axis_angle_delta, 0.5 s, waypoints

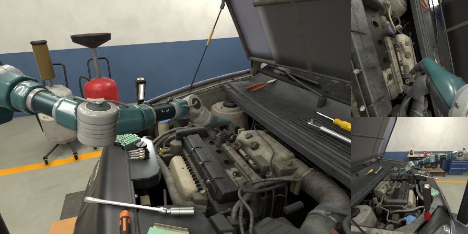R 493 -697 943, -6 -46 -88, 97 -23 5, 14, tips 15 26 125, 15 67 126, 7 43 74, -10 40 66, -21 39 59. Camera -242 -938 1404, 78 48 -41, 51 -86 -4

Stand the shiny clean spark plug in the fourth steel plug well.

done
